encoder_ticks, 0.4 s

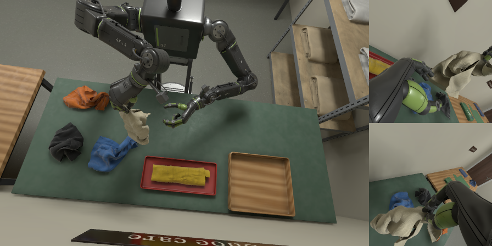R joints 130 8 -107 69 87 -113 104, 539 -113 421, 7 -13 -99, 51 -85 14, 0, tips 11 34 125, 23 45 124, 7 51 127, -10 43 56, -22 42 51. L joints 39 46 -47 123 34 -23 114, 476 20 266, 8 -100 -6, -100 -8 0, 53, tips 15 -13 124, 24 -81 126, 6 -81 125, -10 -40 66, -22 -39 60. Torso joints 458. Base. Camera 777 70 1005, -34 5 -94, -9 99 8
3530,2139,833,2833,3035,766,3236,0,11,34,125,23,45,124,7,51,127,-10,43,56,-22,42,51,2489,2573,1510,3444,2434,1790,3348,53,15,-13,124,24,-81,126,6,-81,125,-10,-40,66,-22,-39,60,458,0,0,2048

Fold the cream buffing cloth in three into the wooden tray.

3531,2139,834,2834,3036,765,3237,0,21,77,102,16,28,114,4,30,113,-11,43,56,-22,42,51,2511,2459,1503,3398,2396,1740,3339,45,16,-20,124,24,-77,126,6,-76,125,-10,-40,66,-21,-39,59,458,0,0,2048
